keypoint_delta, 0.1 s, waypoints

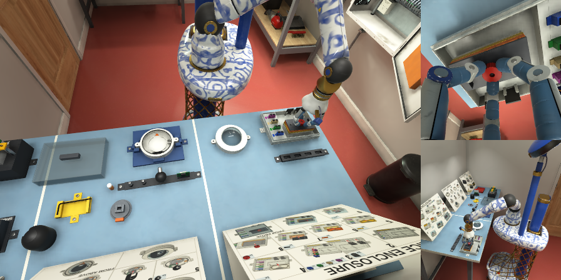R 407 641 521, 0 100 1, -75 -1 66, 19, tips 0 -16 145, 17 7 146, -14 12 146. Base. Camera 1542, 5 84 55, 100 -6 0

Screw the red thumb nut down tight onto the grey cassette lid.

R500501500489500509509500491t500500499i500499500m501501500 B500500500
